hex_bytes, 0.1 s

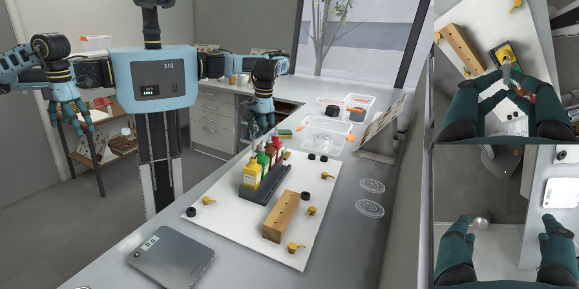R -426 303 725, 0 100 0, 84 0 -54, 112, tips 19 -66 131, 19 66 131, -19 66 131, -19 -66 131. L 153 387 873, -2 100 1, -52 -2 85, 9, tips 18 12 131, 19 -13 131, -19 -6 128, -19 6 128. Base. Camera 667, 0 45 89, 100 0 0

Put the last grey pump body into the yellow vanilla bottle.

8008008008008008000008008008008008008008008008008008008007FE7FA8AC800800800FFF800800800800800800800800800800800800800800800
